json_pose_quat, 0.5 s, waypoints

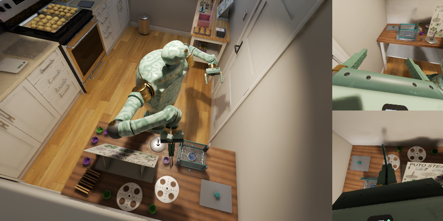R 459 -409 394, 45 -43 -78, -70 -72 -1, 3. L 312 336 259, 66 -66 -34, -75 -61 -27, 110. Base. Camera 566 -655 1164, -32 46 -83, 75 66 7
{"right": {"position": [0.459, -0.409, 0.394], "rotation": [0.123, 0.874, -0.355, 0.309], "gripper": 0.003}, "left": {"position": [0.312, 0.336, 0.259], "rotation": [0.141, 0.705, -0.419, 0.555], "gripper": 0.110}, "base": [0.000, 0.000, 0.000]}

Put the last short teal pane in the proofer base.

{"right": {"gripper": 0.000}, "base": [0.058, 0.085, 0.126]}
